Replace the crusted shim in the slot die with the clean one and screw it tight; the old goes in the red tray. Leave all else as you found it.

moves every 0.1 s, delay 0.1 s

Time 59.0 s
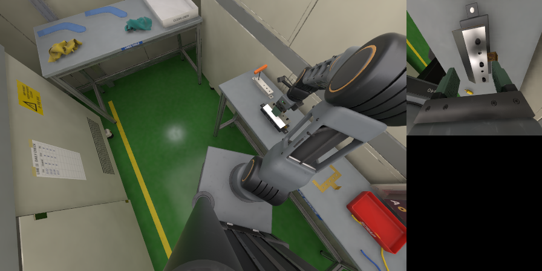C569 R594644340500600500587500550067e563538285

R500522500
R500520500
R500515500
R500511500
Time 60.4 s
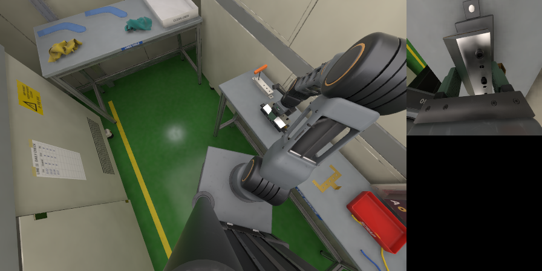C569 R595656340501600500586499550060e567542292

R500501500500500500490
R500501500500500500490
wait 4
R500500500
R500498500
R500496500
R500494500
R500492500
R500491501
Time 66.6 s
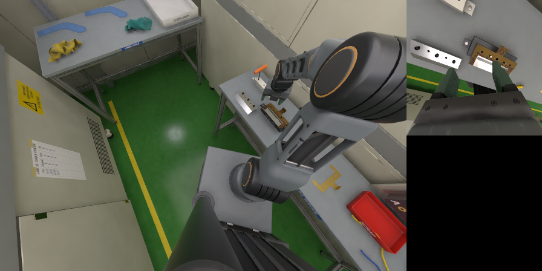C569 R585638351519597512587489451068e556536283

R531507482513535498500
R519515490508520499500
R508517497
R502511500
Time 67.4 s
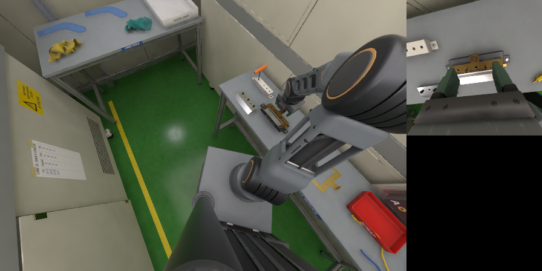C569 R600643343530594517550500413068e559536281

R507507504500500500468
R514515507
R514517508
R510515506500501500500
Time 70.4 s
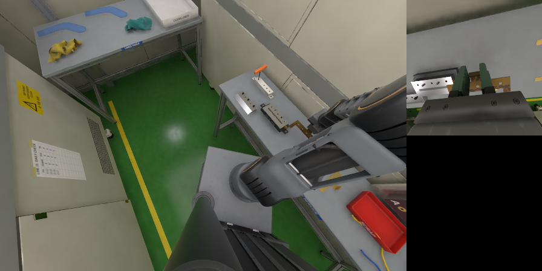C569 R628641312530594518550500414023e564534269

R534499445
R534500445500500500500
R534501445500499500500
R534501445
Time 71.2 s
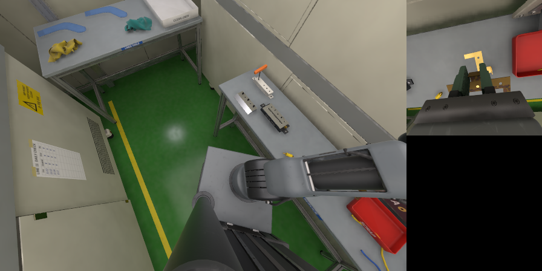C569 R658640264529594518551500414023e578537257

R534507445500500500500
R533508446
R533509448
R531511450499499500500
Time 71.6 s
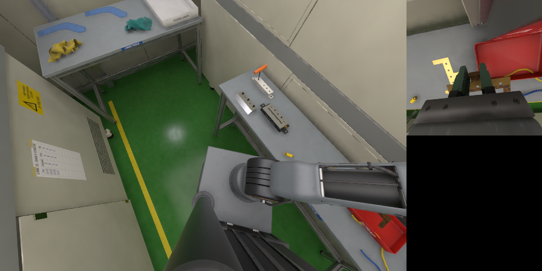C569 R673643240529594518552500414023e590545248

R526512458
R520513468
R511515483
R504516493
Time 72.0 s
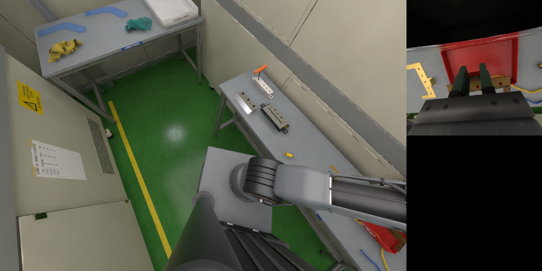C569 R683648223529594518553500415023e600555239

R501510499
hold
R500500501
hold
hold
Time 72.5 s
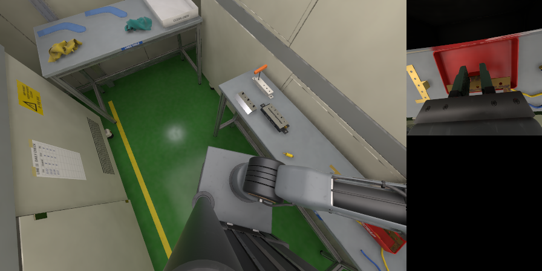C569 R684652223529594518552500415023e603558237

R500500500
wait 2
R506505503
R512510506
R512514506
R508515504
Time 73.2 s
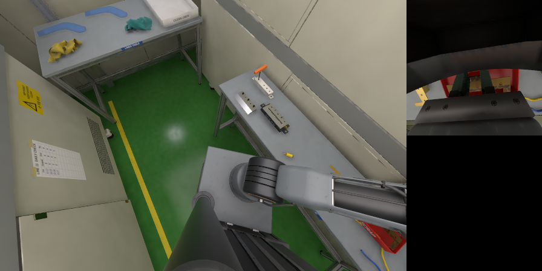C569 R686654224529594518552500415023e605560237

R504515502
R502515501
R501512500
R500508500
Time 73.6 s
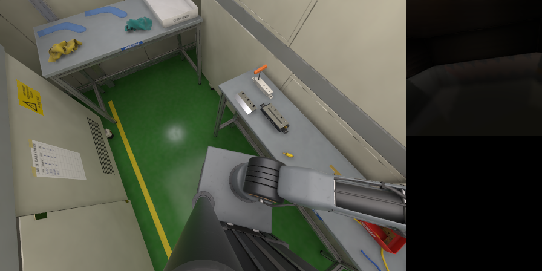C569 R689661225529594518552500415023e609565237

R499504500
hold
R500500500
hold
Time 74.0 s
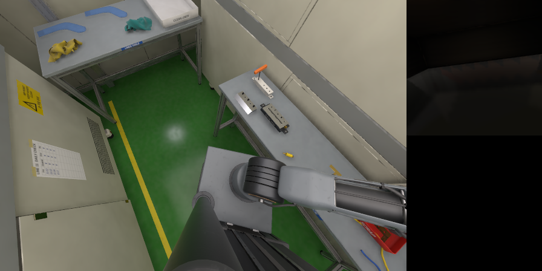C569 R689664225529594518552500415023e609566237

R500500500500500500513
hold
hold
hold
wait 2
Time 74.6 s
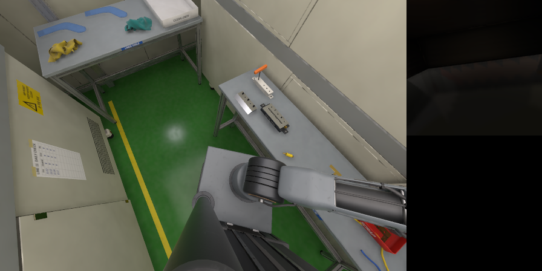C569 R689664225529594518552500415036e609566237

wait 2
R497487498
R492474497500501500500
R484472499500507502500
R476478504500514504500
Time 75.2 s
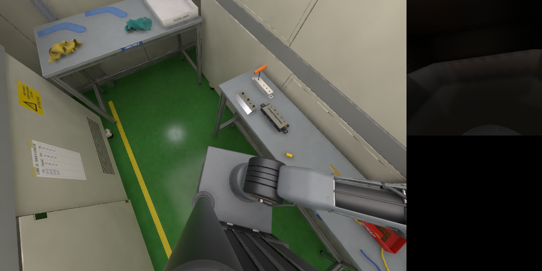C569 R687658224530594517552500414036e607562237

R466486510500522505500
R458493515499530505500
R458496520498534505500
R463497523498535504500
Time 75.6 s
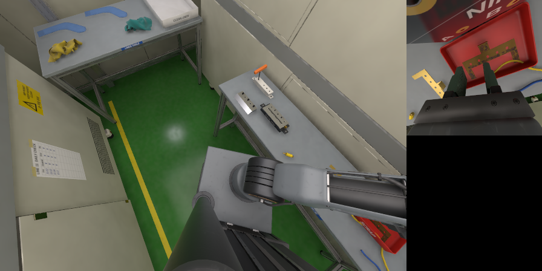C569 R673651228528596508521502402036e596550243

R467497524498534502500
R471496524498533501500
R474496525498533500500
R479497528498532498500
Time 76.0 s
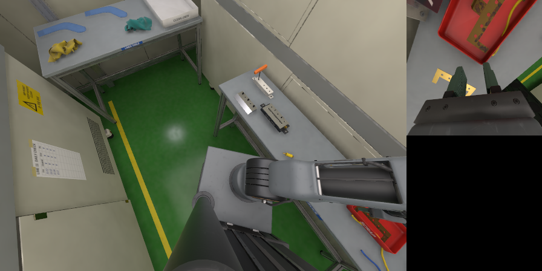C569 R658650238524597492471499404036e586542251

R484497530498532497500
R488498530497530496500
R492500529497528496500
R495505523498522496500
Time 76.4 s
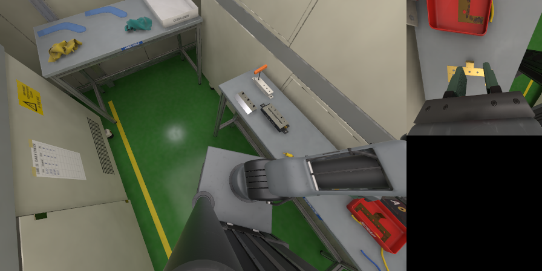C569 R650648251521595477430498428036e581539259

R499512511499511498500
R501514501
R501509499501501500500
hold
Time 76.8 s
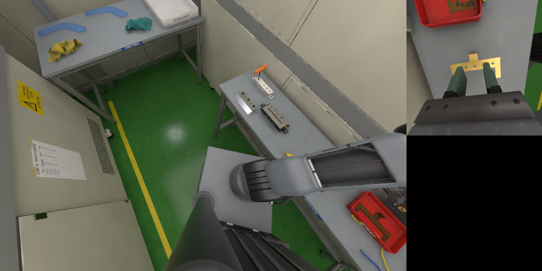C569 R649653257519594471417499444036e585541263

hold
hold
hold
R506508493
R511517486500501500500
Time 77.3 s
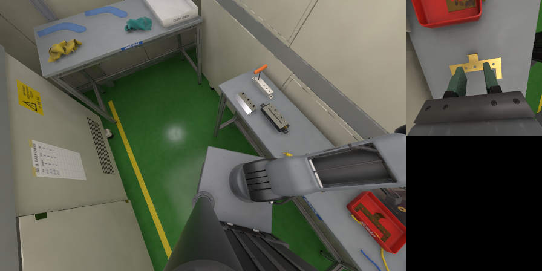C569 R649653257519594472417500444036e585541263

R511520486
R509518490
R505516492
R504514494
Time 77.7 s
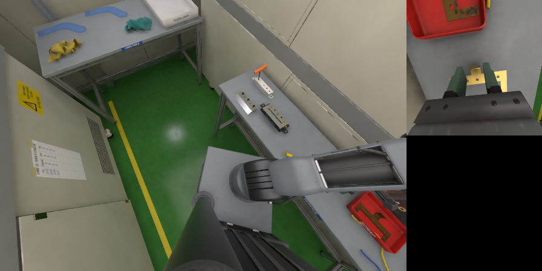C569 R653661252518594472417500445036e593546261

R502508497
hold
hold
R500499500500500500464
hold
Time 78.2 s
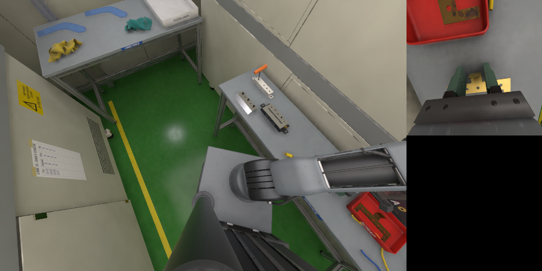C569 R654665250519594472417500445036e597549261

R500500500
hold
hold
hold
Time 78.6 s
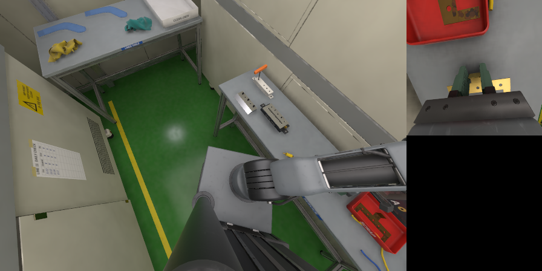C569 R654665250519594472417500445024e596549261

hold
hold
R500490500
R499480503500499500500
R492477515501494501500
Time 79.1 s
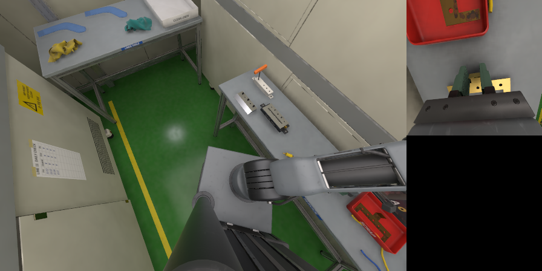C569 R654662250519594472417500445023e595548261

R486479529501488503500
R481479542502482503500
R477480549503478504500
R474483552503477504500
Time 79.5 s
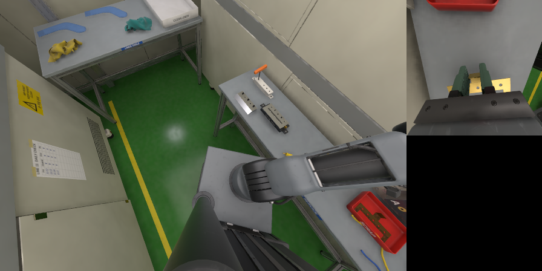C569 R648652265521595478430499428023e585541264

R474485553502476503500
R475488554502476502500
R474490555502476502500
R474491555502475501500
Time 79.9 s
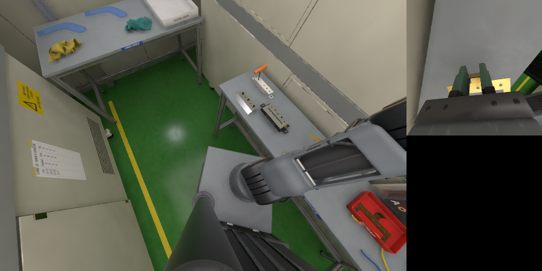C569 R636646288524596488460499408023e573536268

R474492555502475500500
R474493555502475500500
R474493556502475499500
R474495556502475498500
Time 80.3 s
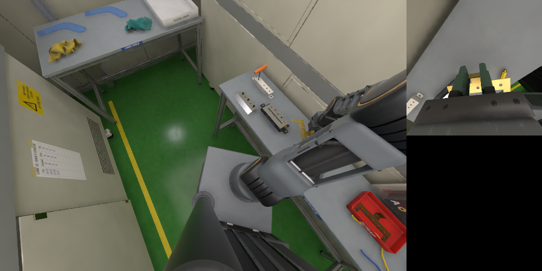C569 R624642312526596500498500400023e566535272

R474498556501475497500
R475501555501476497500
R476504551501478497500
R480506542501481497500
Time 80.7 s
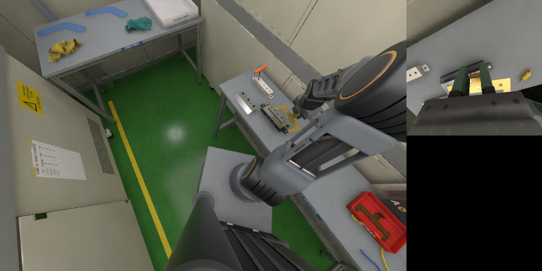C569 R613642336529595511533501406023e563536278

R486508532501486497500
R492513517501492498500
R497516506
R500510501
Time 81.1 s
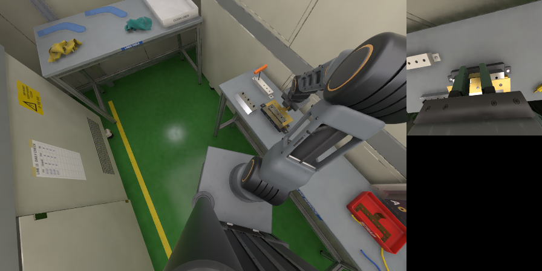C569 R607646347530594517549500413023e564539286

R500503500
hold
hold
hold
R500504499499501500500
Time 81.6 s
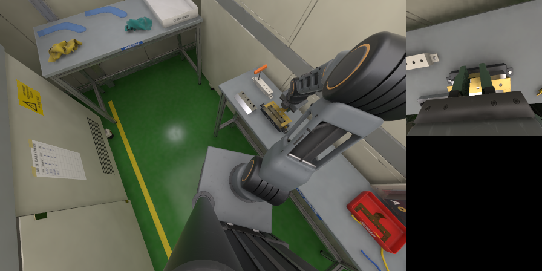C569 R607648348530594517549500413023e564540288

R500508499498501500500
R500509500
R500508500
R500507500
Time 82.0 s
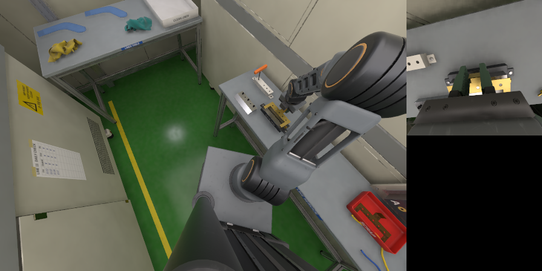C569 R607651347530594515549499413023e565541290

R500507500
hold
R500501500
hold
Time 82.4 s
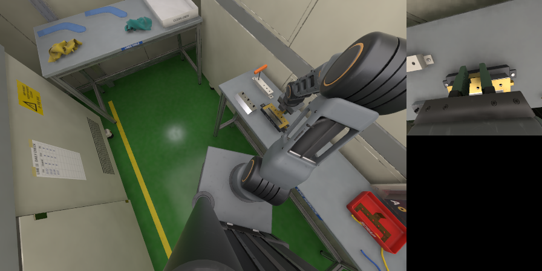C569 R607654347530594516549499413023e566542291

hold
hold
R500500500500500500511
hold
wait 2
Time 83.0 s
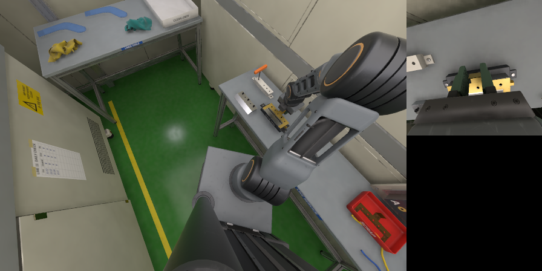C569 R607654347530594516549499413030e566542291

hold
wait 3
R500486500500500500534
R497472501499498500500
R483471506494484501500
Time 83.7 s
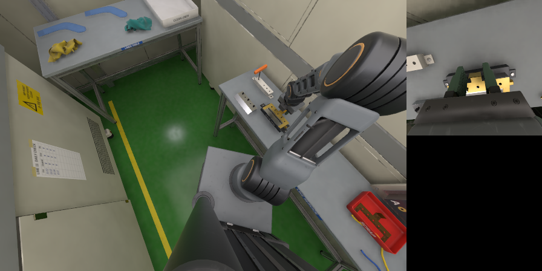C569 R607651347530594516549499413034e565541290

R467478514488469502500
R457487519485460503500
R452495520485455504500
R451502521486453505500
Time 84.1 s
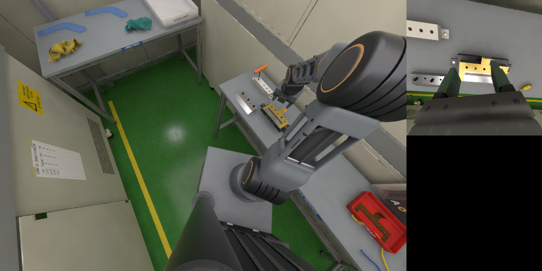C569 R595641353522597512579489440067e559538286

R450506521488452506500
R451512520490453507500
R455517519492456507500
R463521516494464507500
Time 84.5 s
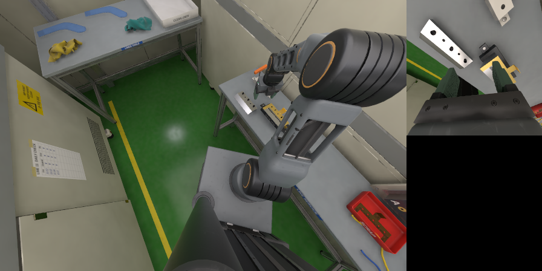C569 R573643361509600504599491509068e555541294

R472524511496473506500
R484523506499484504500
R494519503500494502500
R499511500
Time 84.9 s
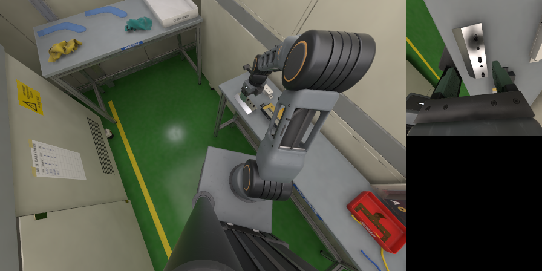C569 R560653366500600500587500549068e553547303

hold
hold
hold
hold
R501511499
